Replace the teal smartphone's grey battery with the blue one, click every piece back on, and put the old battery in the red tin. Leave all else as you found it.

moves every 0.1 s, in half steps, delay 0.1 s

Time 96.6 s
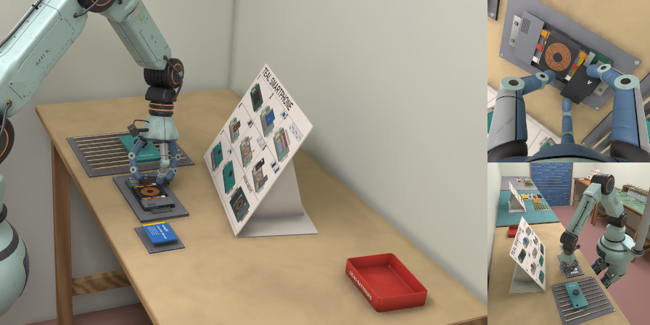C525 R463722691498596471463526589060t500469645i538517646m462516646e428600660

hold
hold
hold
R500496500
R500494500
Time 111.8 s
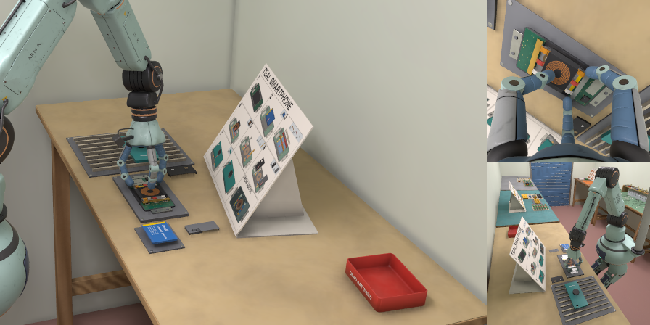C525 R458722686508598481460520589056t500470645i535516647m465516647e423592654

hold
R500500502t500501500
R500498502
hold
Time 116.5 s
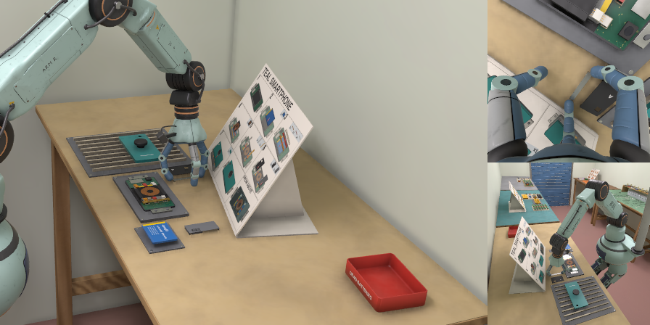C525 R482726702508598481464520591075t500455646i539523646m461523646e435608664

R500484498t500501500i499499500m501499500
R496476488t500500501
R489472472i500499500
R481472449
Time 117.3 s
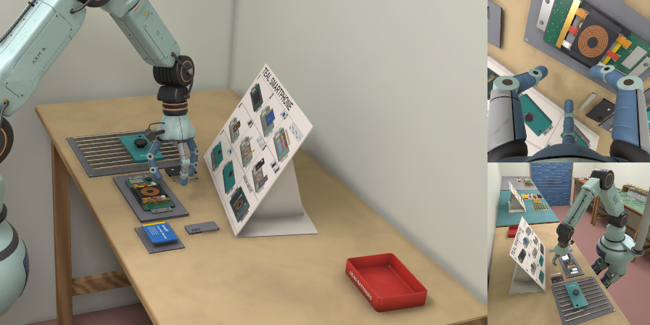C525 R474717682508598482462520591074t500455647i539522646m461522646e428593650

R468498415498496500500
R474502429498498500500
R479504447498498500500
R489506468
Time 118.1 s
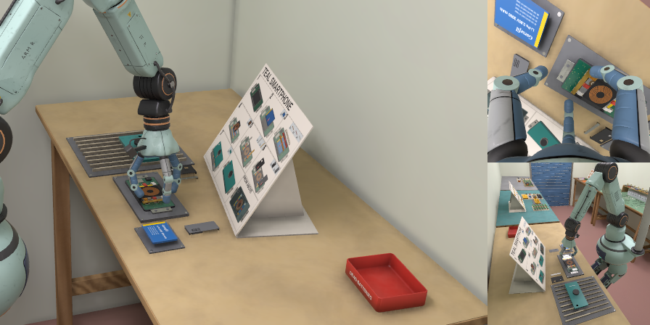C525 R468718664509598481460521589074t500455647i539522646m461522646e424587642

hold
hold
R500510500500500502500
R500520498
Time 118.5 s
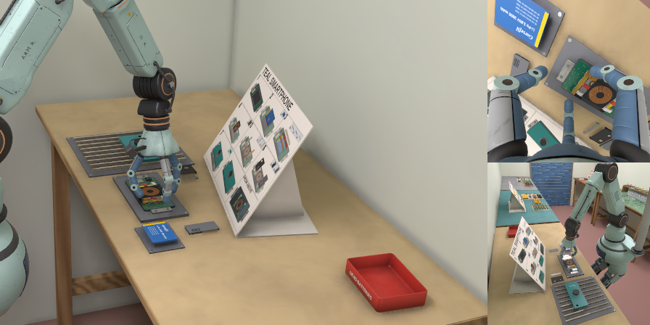C525 R468719664509598482459520589074t500455647i539522646m461522646e424587642

R502518500
R500512500t500506499i495497500m505497500
Rt500513499i490494500m510494500
R498502502t500513499i490494500m510494500
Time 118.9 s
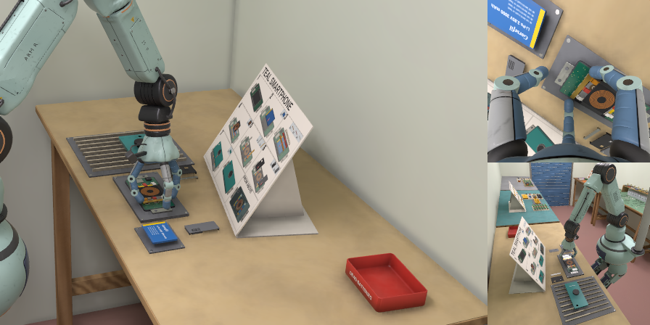C525 R468722664508598481459520589068t500458647i537521646m464521646e426589643

Rt500501500i499500500m501500500
R500500502t500499500i495498499m505498499
R500500502t500502499i490496497m510496497
R498500504t500507498i486494496m513494496
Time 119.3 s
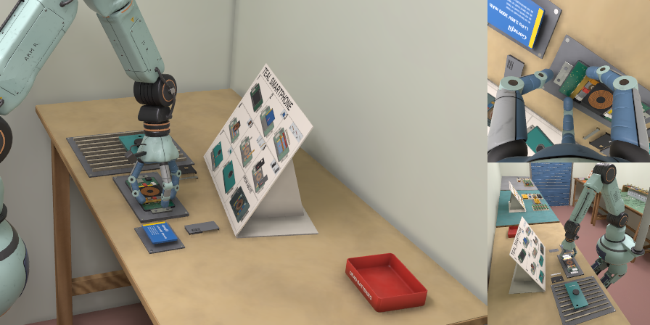C525 R467722664508598481459520589059t500465646i535518647m466518647e426589644

R498500504
hold
R500498502
R500496502
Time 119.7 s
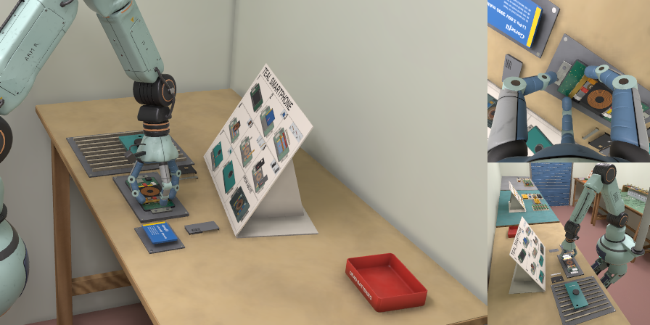C525 R467722665508598481459520589054t500471644i535515646m465515646e426589644

hold
R500496500
hold
R500496500
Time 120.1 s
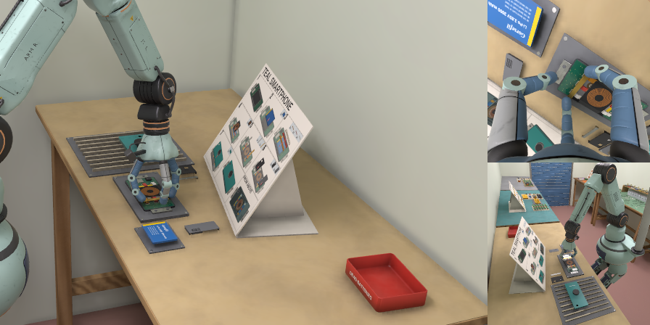C525 R467721665508598482459520589054t500471644i535515646m465515646e426589644

R500496500
R500496500
R500492500
R500488500
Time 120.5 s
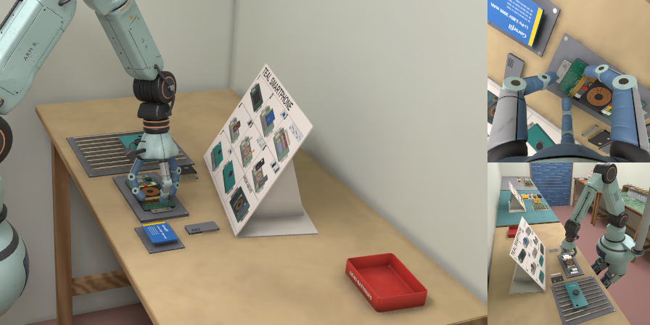C525 R467721665508598481459520589054t500471644i535515646m465515646e425588643

R500484500
R500484500
R500490500
R500496500
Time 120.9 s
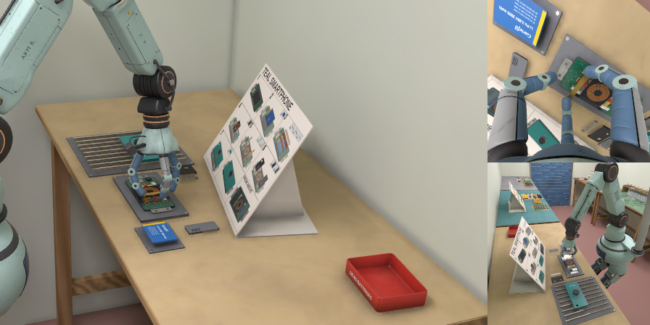C525 R467717665508598482459520589054t500471644i535515646m465515646e424587642

hold
hold
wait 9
R512498494
R528496487
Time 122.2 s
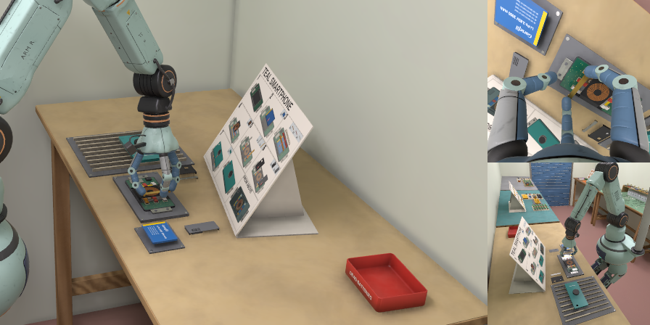C525 R467717665508598481459520589054t500471644i535515646m465515646e423587642

R549500475
R567506468
R579514462
R583520462
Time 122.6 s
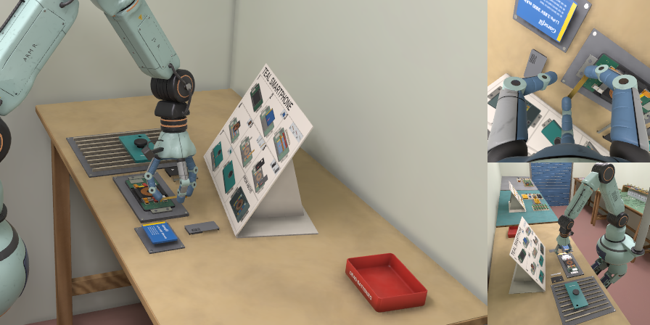C525 R482718658507598482459520589054t500471644i535515646m465515646e430590640

R567526468
R545528477
R524524487
R510516496i487497497m512497497
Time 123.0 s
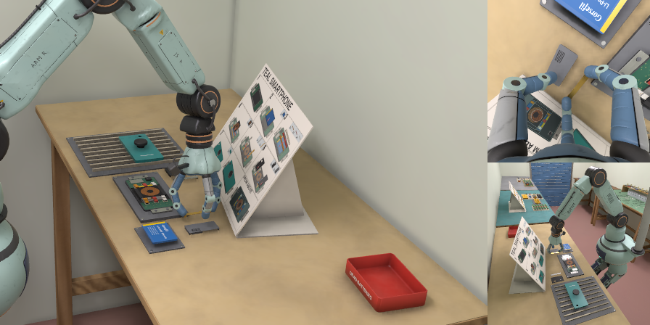C525 R492723653507598482459520589054t500471644i535515646m465515646e437595639

R502510500t500496500i491499498m508499498
R500508500500500498500t500489502i499503500m501503500
Rt500485502i504506500m495506500
R500502498t500488502i505507501m495507501
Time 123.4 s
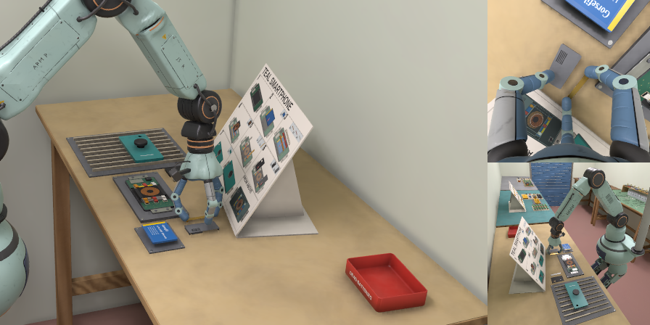C525 R493725653508598482459520589063t500461646i535518646m465518646e439597640

Ri505506500m495506500
Ri502503500m498503500
hold
hold
R500492500
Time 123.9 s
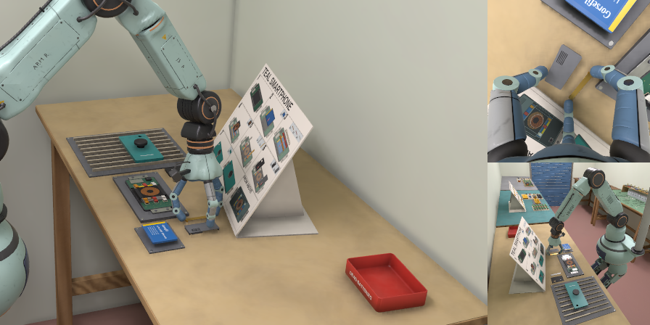C525 R493726653508598482459520589075t500455647i540523647m460523646e439597640

R500484500i499499500m501500500
R492476506
R478472515
R459474529
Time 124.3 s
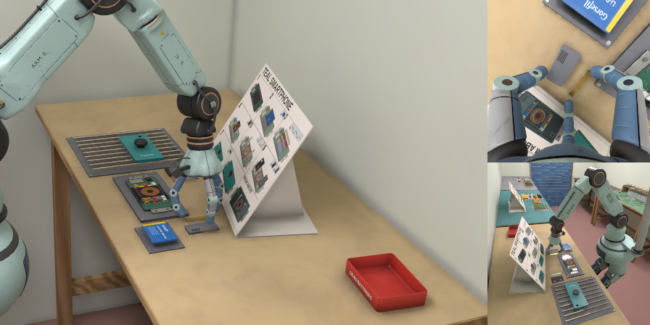C525 R492722653508598482459520589074t500455647i539523647m461523646e437595639

R443476542
R433484550
R428488554
R431494552
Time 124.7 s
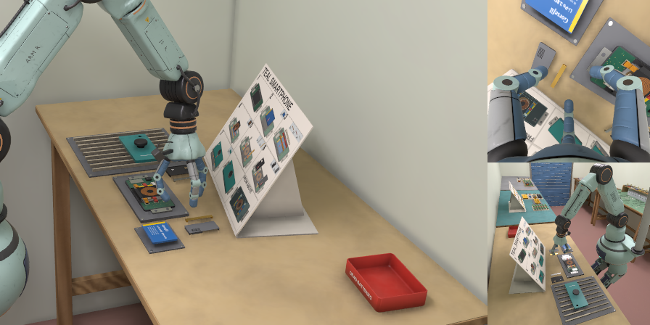C525 R479717663509598481459521589074t500455647i539522647m461523646e427589642

R433500548
R445504540
R457506531
R473506519
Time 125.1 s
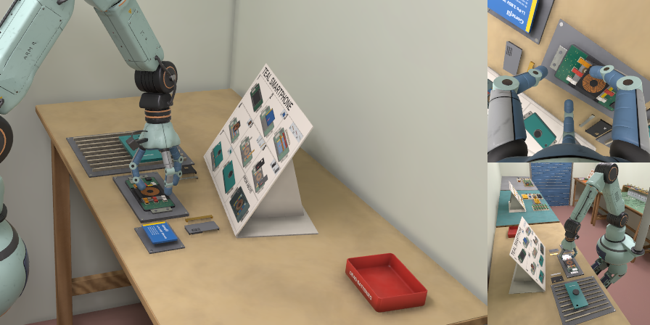C525 R466717673509598481459521589074t500455647i539522647m461523646e423588646

R488506510
R496506504
hold
R500500500
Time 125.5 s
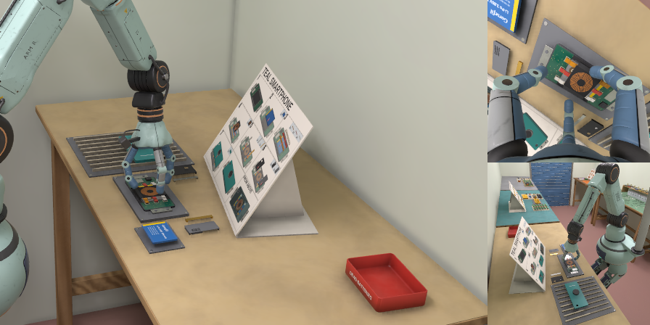C525 R463718675509598481459520589074t500455647i539522647m461523646e423588647

hold
R500502500
R500510498
R500518496
R502518498
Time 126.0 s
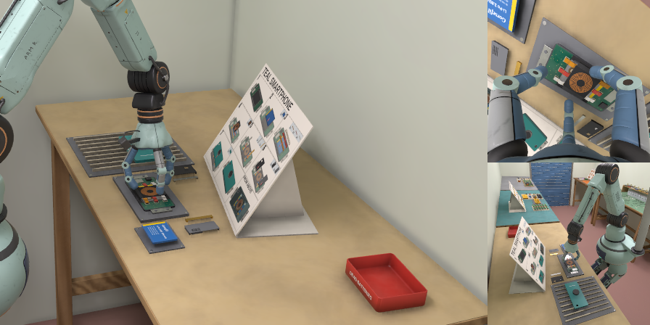C525 R463720674508598482459520589074t500455647i539522647m461523646e424589647

R502512500t500506500i495497500m505497500
Rt500512500i490494500m510494500
R498502502t500513500i489494500m510494500
Rt500501499i498499499m501500500
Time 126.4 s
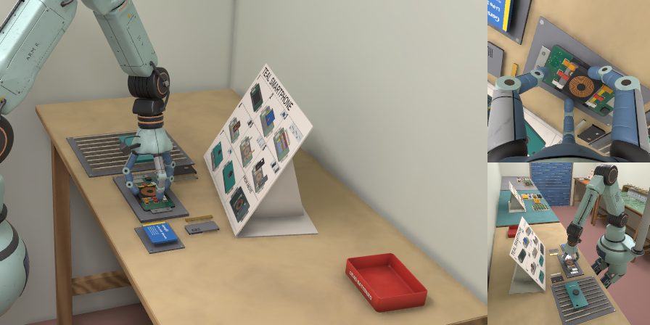C525 R463722674508598482459520589062t500463647i535520647m466519647e424590648

Rt500500499i494498498m504499499
R500500502t500502498i490496497m509496497
Rt500507497i486494496m512494496
R498500504t500506498i486494496
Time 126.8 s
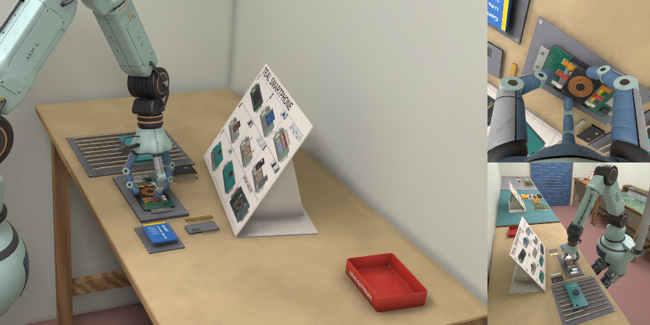C525 R463722675508598482459520589058t500467645i535518647m466518646e424590648

R498498504
hold
R500498502i486497497
R500498502
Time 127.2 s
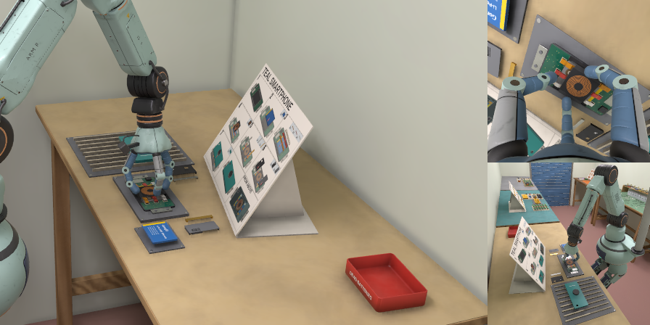C525 R463722675508598481459520589054t500471644i535515646m465515646e424590649

hold
R500496500
R500496500
R500496500
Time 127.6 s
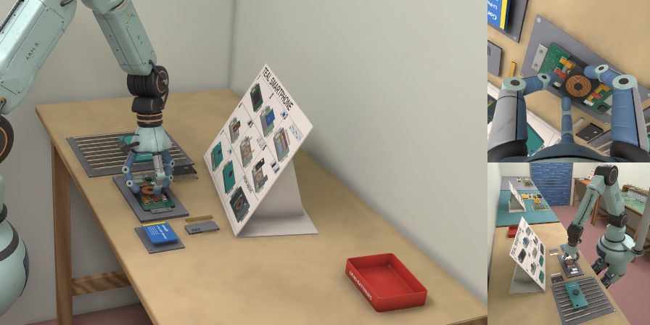C525 R463721676508598482459520589054t500471644i535515646m465515646e424590648

R500494500
R500492500
R500490500
R500484500
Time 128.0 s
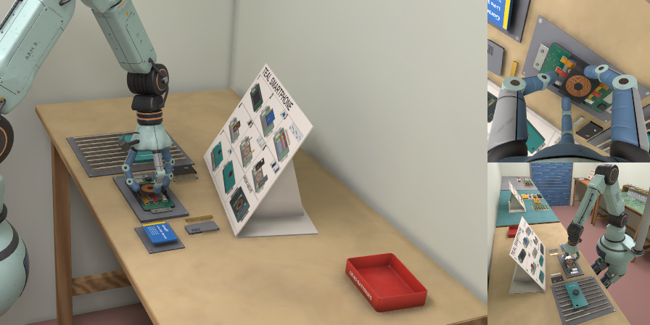C525 R463720676509598482459520589054t500471644i535515646m465515646e423589648

R500482500
R498488500
R500496500
hold
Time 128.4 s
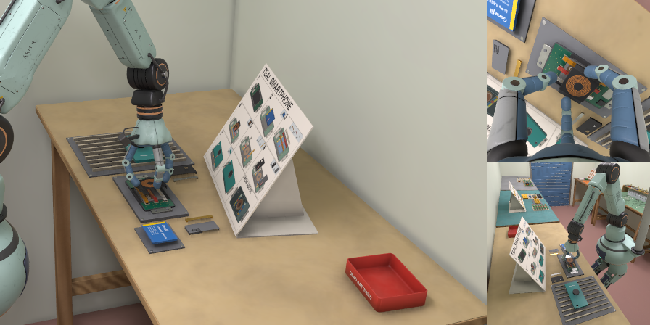C525 R462717676509598482459520589054t500471644i535515646m465515646e422588646

hold
hold
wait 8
R512498508
R526496517
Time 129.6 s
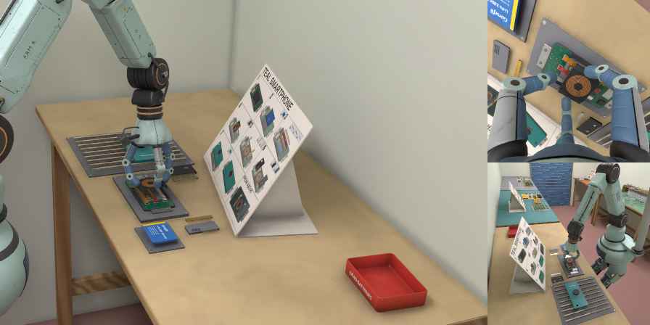C525 R464717676509598482459520589054t500471644i535515646m465515646e422588647

R545500527
R561506538
R573514546
R577520550500500500500
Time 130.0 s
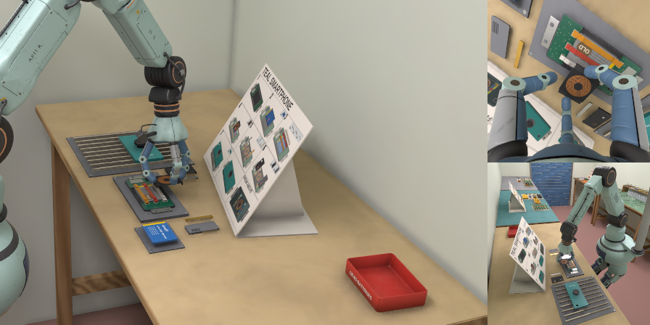C525 R476718684508598481459520589054t500471644i535515646m465515646e429595652

R563526540
R541528527
R522524515
R510516506i487497497m512497497
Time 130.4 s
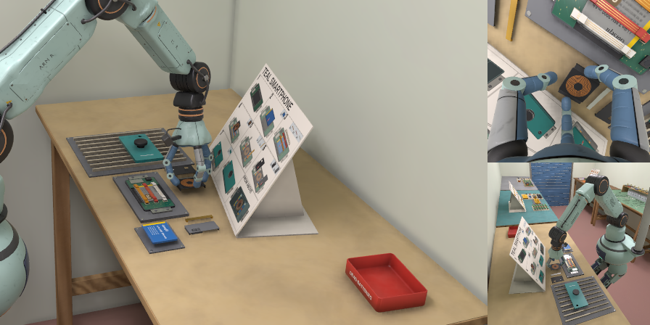C525 R486723690507598481459520589054t500471644i535515646m465515646e435602657

R502510500t500496501i491499498m508499498
R500508498t500489502i499503500m500504500
Rt500485503i504506501m495507501
R500502498t500488502i505507501m495507501
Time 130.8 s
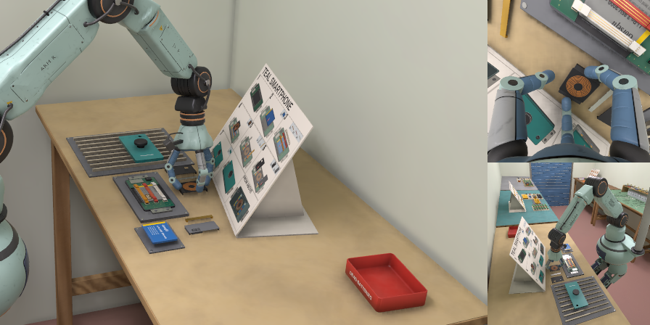C525 R486725690508598481459520589062t500461646i535517646m464517646e436604658

Ri506508501m495507501
Rt500497500i503504500m498503500
R500500500m500501500
Ri500499500
R500498500
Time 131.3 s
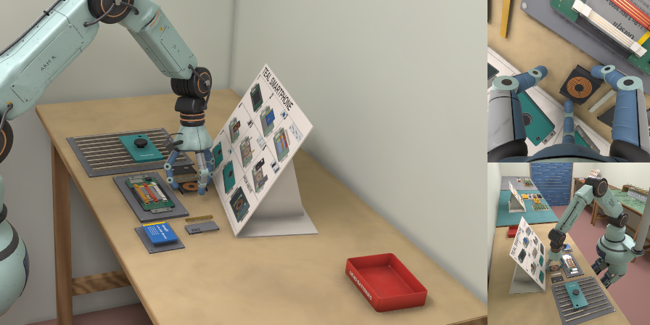C525 R486725690508598481459520589076t500455647i540524647m460523647e436604658

R500492500i499499500
R500486500t500494500i505503500m495503500
R498484498500502500500t500483500i515509500m485509500
R494482498500506500500m486508500
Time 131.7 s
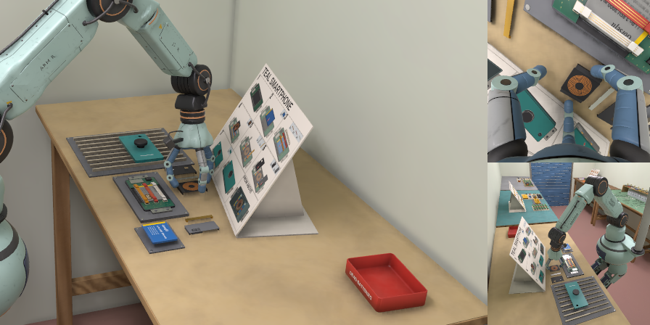C525 R486723690508598481459520589081t500451647i542524647m458524647e436604657

R486482494500514500500
R478484489500522500500
R472486487500530500500
R470490487500536500500
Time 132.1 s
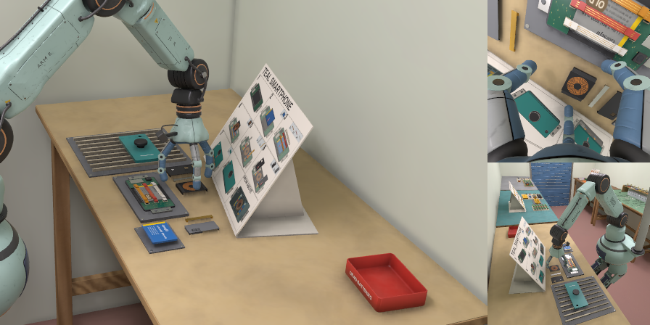C525 R482719688505598480474520595109t500438647i554531647m446531647e433600655

R470492487500538502500
R470492487500538502500
R470494485500538500500
R470496485500536500500
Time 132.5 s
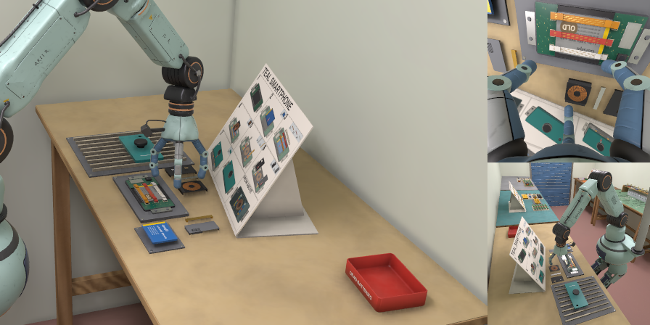C525 R475718685500598480503520598109t500438647i555531647m446531647e431597653

R468496487500538500500
R468496485500538502500
R470496485500538502500
R468498485500538500500
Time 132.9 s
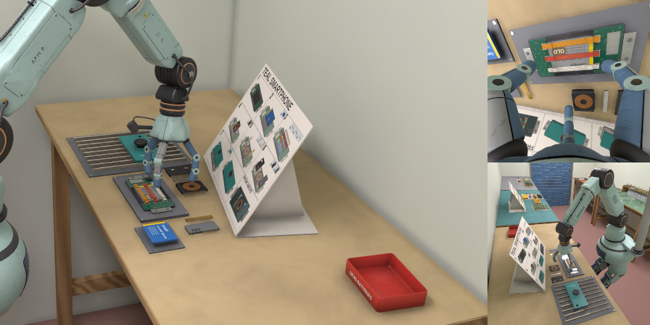C525 R468717682494598481530520593109t500438647i555531647m446531647e429594650

R468500485500536500500
R468498485500538502500
R468498485500538502500
R468500485500538500500
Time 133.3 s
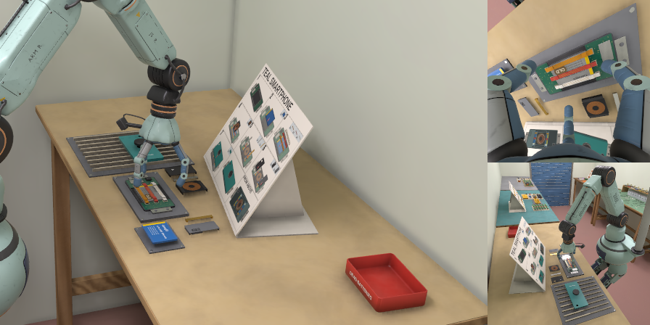C525 R462717679489598483553520583109t500438647i555531647m446531647e427592649

R470500485500538500500
R470502485500536502500
R468502487500538502500
R470504487500536500500
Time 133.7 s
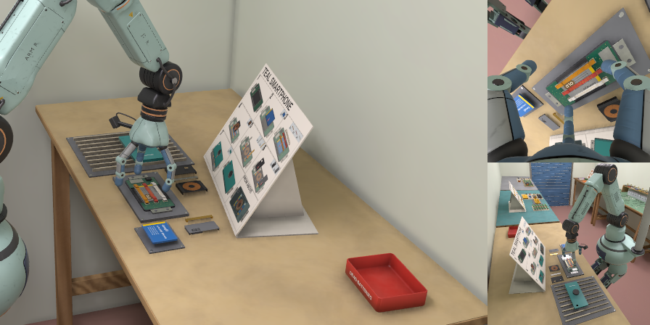C525 R454717676485598487576520562109t500438647i555531647m446531647e424589645

R474504487500534500500
R482504491500532500500
R490506496500522500500
R496506498500512500500
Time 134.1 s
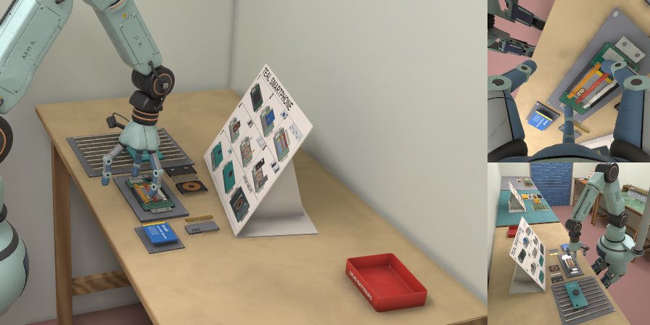C525 R450718674483598491588520544109t500438647i555531647m446531647e423587643

R498502498500506500500
hold
hold
hold
R498512498500500502500
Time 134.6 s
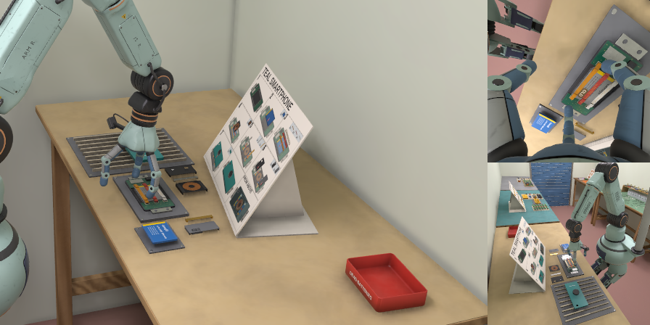C525 R449718674483598491589520541109t500438647i555531647m446531647e423587643

R494522498
R496520498
R500510500t500509500i496498500m505497500
R502504500t500514500i491495500m510494500
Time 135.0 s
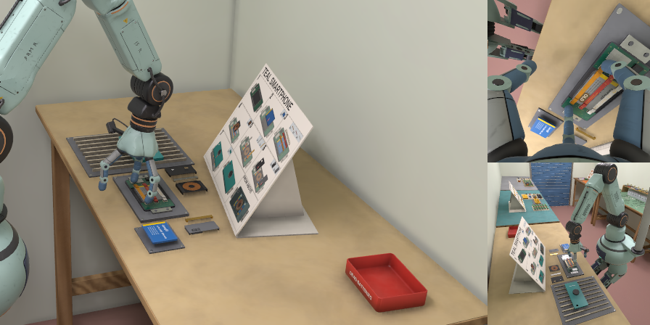C525 R449722673482598491589520541109t500438647i555531647m446531647e425589645

R502502502i491495500m510494500
Ri491495500m504498500
Ri501501500m500501500
R502500500t500492500i496498500m505498500
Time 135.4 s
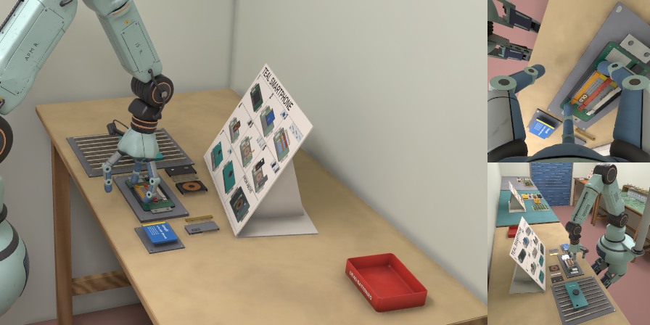C525 R449722674482598491589520541092t500451647i550528647m451527647e425589645

Rt500496500i491496500m510495500
R502500502t500501500i486493499m514493499
R502500502
R502500500
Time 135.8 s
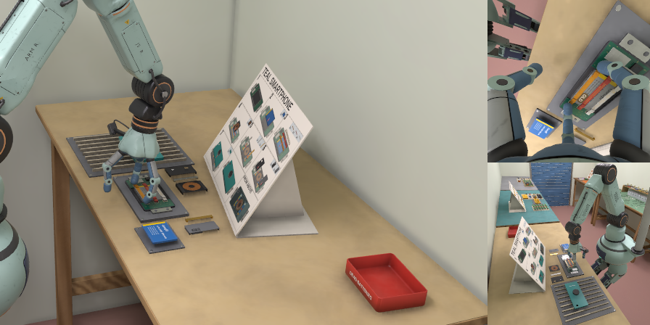C525 R449722674482598491589520541094t500447647i550527647m451525647e426589645

R502498500
R500496500
R500496500
R500498500
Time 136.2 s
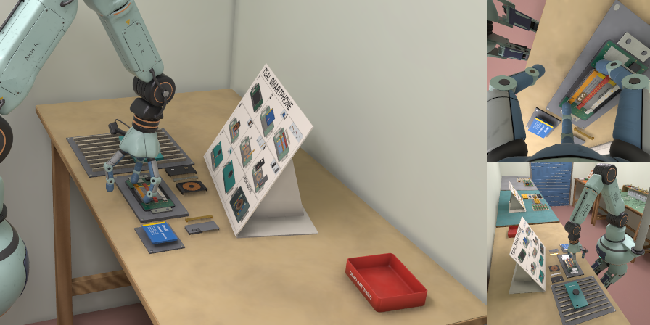C525 R450722674482598491589520541090t500450647i550525647m451523647e426589645

R500496500
R500496500
R500494500
R500492500
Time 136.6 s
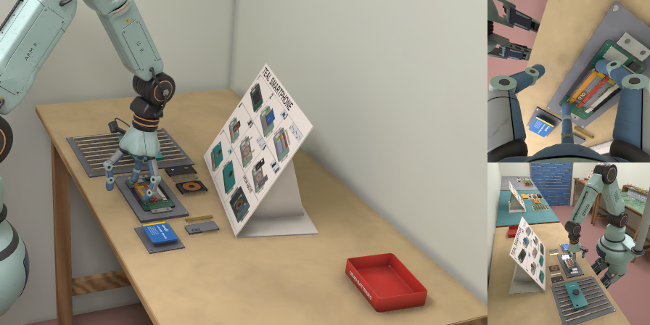C525 R450721674482598491589520541090t500450647i550524647m451523647e425589645

R500490500
R498486500
R500482500
R500488500
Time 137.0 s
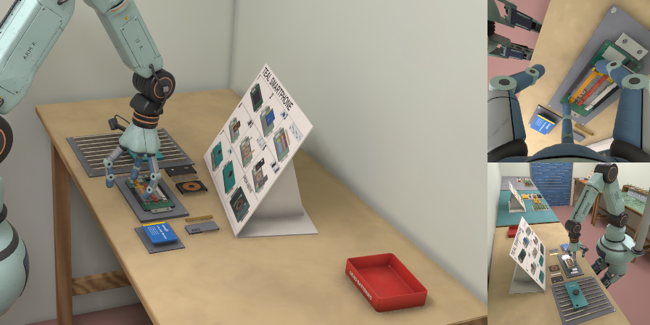C525 R450719674482598491589520541090t500450647i550524647m451523647e424588644

hold
hold
hold
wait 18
R488498494t500499500i488498500m512498499
